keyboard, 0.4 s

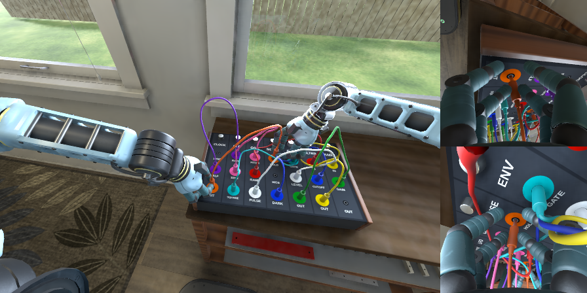R 198 444 376, -37 93 1, 29 13 -95, 21, tips 19 -19 131, 19 18 130, -19 12 131, -19 -14 132. L -46 445 258, 32 91 26, -16 -22 96, 23, tips 19 20 131, 19 -20 131, -19 -10 132, -19 14 134. Base. Camera 539, 0 74 67, 100 0 0

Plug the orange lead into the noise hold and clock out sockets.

R> z2 middle 0 -6 -2 ring 0 9 -4 L> middle 0 3 -2 ring 0 3 1
